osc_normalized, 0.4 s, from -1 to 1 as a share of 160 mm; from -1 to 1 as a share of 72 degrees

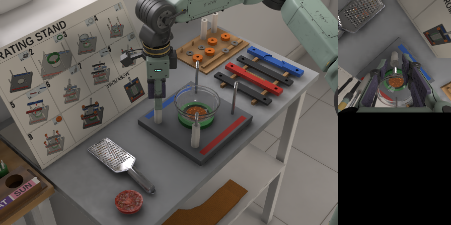R 569 341 105, 0 0 -100, 91 -42 0, 33. Base. Camera -204 772 882, 63 -38 -68, -51 -86 0

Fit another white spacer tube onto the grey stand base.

[0.139, -0.163, 0.376, 0.000, 0.000, 0.000, 0.44, 0.000, 0.000, 0.000]
